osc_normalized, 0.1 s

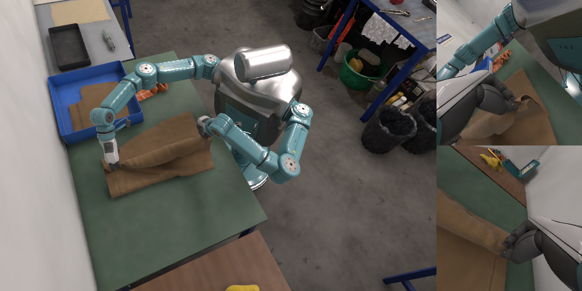R 718 -273 908, 0 0 -100, 71 71 0, 0, tips 15 35 124, 21 50 125, 5 51 125. L 412 -45 988, 0 0 -100, 34 94 0, 0, tips 14 -39 125, 20 -52 126, 3 -53 126. Base. Camera 987 317 1977, -48 -25 -84, -57 82 8

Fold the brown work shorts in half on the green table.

[0.000, 0.000, 0.000, 0.000, 0.000, 0.000, 1.00, 0.000, 0.000, 0.000, 0.000, 0.000, 0.000, 0.000, 0.000, 0.000, 0.000, 0.000, 0.000, 0.000, 0.000, 0.000, 1.00, 0.000, 0.000, 0.000, 0.000, 0.000, 0.000, 0.000, 0.000, 0.000, -0.043, -0.077, 0.000]
